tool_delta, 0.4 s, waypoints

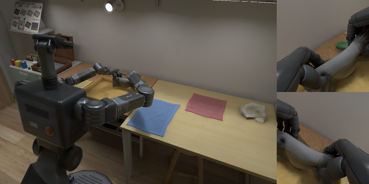R -56 764 1341, -13 93 35, 28 -30 91, 9, tips 15 32 125, 21 56 125, 4 56 125, -13 51 122, -28 52 109. L -161 765 1391, 36 93 11, -53 30 -79, 14, tips 15 -30 125, 21 -59 126, 4 -59 126, -13 -54 122, -28 -54 109. Base. Camera 1602, 0 54 84, 100 1 0

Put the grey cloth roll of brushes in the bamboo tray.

R496497516497500499497t500503499i500499500m500501500r500500500l500500500 L496503516504499500486t500495499i500502500m500501500r500501500l500500500 B500500500
